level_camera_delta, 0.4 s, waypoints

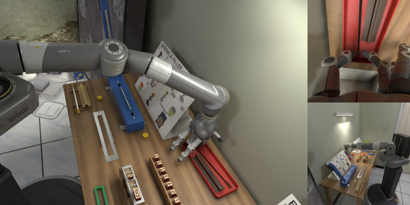R 241 836 662, -5 100 1, -86 -4 -51, 16, tips 0 -20 175, 30 116 165, 0 19 178, -30 115 165. Base. Camera 868, 4 67 74, 100 -6 0

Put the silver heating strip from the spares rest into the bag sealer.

R491437498498500498501t500499500i500508493m500500500r500510493 B500500500
